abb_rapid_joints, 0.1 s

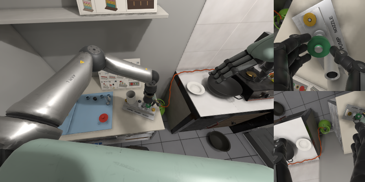R joints 170 46 -146 116 -84 47 46, 410 -344 1360, 0 0 -100, 0 100 0, 126, tips 0 -75 145, 23 74 147, 0 74 147, -23 74 147. L joints 91 0 -117 86 -61 1 131, 485 -48 953, 3 -3 -100, -70 71 -4, 42, tips 0 29 145, 23 -24 146, 0 -31 147, -23 -23 146. Torso joints 884. Base. Camera 129 5 1602, 60 6 -80, 10 -99 0
T_ROB_R: MoveAbsJ [170.1,45.9,-145.9,115.7,-84.2,46.5,45.9], vmax, fine, tool0;
T_ROB_R: g_MoveTo 126.1;
T_ROB_R: Set_thumb [0.0,-75.3,145.1];
T_ROB_R: Set_index [23.0,73.7,146.7];
T_ROB_R: Set_middle [0.0,73.7,146.7];
T_ROB_R: Set_ring [-23.0,73.7,146.7];
T_ROB_L: MoveAbsJ [91.3,0.3,-117.4,86.4,-60.9,1.3,131.3], vmax, fine, tool0;
T_ROB_L: g_MoveTo 42.4;
T_ROB_L: Set_thumb [0.0,29.4,144.6];
T_ROB_L: Set_index [23.0,-24.1,145.6];
T_ROB_L: Set_middle [0.0,-30.7,147.1];
T_ROB_L: Set_ring [-23.0,-23.3,146.0];
Set_torso [884.0];
Set_base [0.0,0.0,0.0];

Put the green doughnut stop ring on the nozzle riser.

T_ROB_R: Set_index [23.0,73.6,146.8];
T_ROB_R: Set_middle [0.0,73.6,146.8];
T_ROB_R: Set_ring [-23.0,73.6,146.8];
T_ROB_L: MoveAbsJ [90.9,0.2,-117.6,86.1,-60.6,1.0,131.1], vmax, fine, tool0;
T_ROB_L: g_MoveTo 27.5;
T_ROB_L: Set_thumb [0.0,24.4,143.4];
T_ROB_L: Set_index [23.0,-23.8,145.5];
T_ROB_L: Set_middle [0.0,-21.0,145.2];
T_ROB_L: Set_ring [-23.0,-23.8,145.7];
Set_base [0.0,0.2,0.0];
